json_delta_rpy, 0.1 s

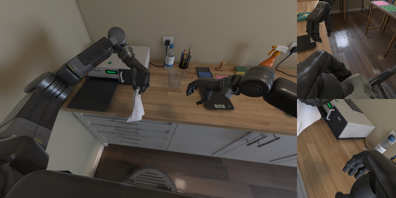R 427 -151 1088, 3 17 -98, 75 65 13, 44, tips 15 17 124, 21 76 125, 4 76 126, -13 77 122, -28 79 109. L 390 96 1135, -58 1 -82, -3 100 3, 0, tips 14 -37 124, 23 -51 125, 4 -51 126, -12 -47 121, -28 -49 109. Base. Head 8 50. Camera 69 10 1478, 63 9 -77, 14 -99 0

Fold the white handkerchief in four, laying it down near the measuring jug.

{"right": {"position": {"x": 4.1, "y": 6.2, "z": 2.3}, "rotation": {"roll": -0.4, "pitch": 2.5, "yaw": 2.7}}, "left": {"position": {"x": -1.9, "y": -2.9, "z": -0.7}}}
